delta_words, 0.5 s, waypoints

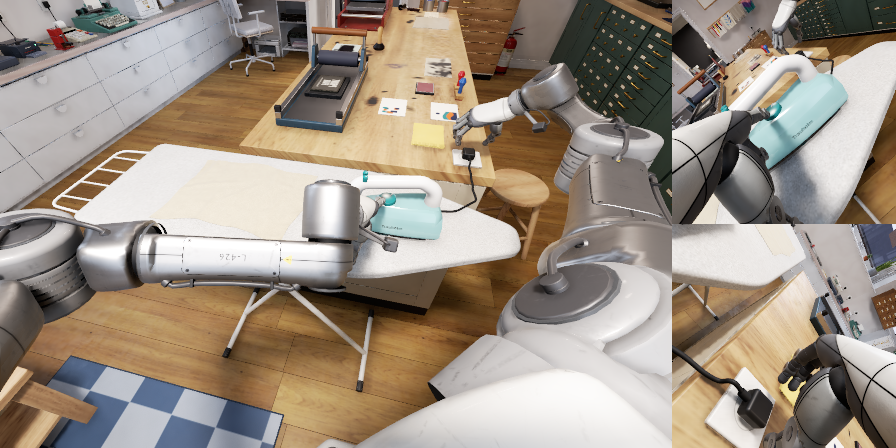R 410 467 788, 9 92 37, -97 0 24, 59, tips 12 13 134, 25 89 135, 6 88 135, -11 90 131. L 53 468 395, 3 100 8, -36 8 -93, 78, tips 11 -2 134, 29 -155 105, 5 -38 78, -10 -36 73. Camera 1412, 0 72 69, 100 0 0

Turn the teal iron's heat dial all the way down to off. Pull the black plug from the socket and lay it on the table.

R left 1 down 31 near 4 ccw 1 close 1t500500500i500500500m500500500r500500500 L right 13 down 27 away 6 tipnear 2 tipleft 1t500500500i500500500m500500500r500500500
